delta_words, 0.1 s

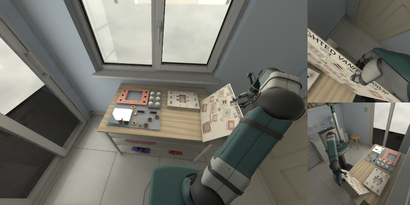R 551 526 481, -58 80 17, 77 60 -22, 27, tips 15 26 125, 21 68 125, 4 67 125. Base. Head 7 47. Camera 1534, 0 73 68, 100 0 0

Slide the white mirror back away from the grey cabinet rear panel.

R right 3 up 5 near 1 tipaway 0 open 1t500500500i500501500m500501500
